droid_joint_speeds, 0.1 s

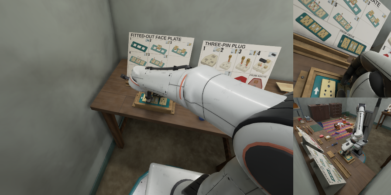R joints -40 0 122 -61 57 77, 505 231 41, 1 1 -100, 92 -40 1, 3, tips 24 49 154, 25 84 156, 9 61 105, -14 57 93, -30 55 85. Torso joints 342. Base. Camera 17 172 606, 65 13 -75, 20 -98 0

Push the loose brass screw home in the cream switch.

[0.08, 0.00, -0.20, 0.06, 0.22, -0.39, 0.97, 0.000, 0.000, 0.000, 0.000, 0.000, 0.000, -0.009, 0.006, 0.001, 0.000, 0.000, 0.000, 0.000, 0.000, 0.000, 0.000, 0.000, 0.000, 0.00]
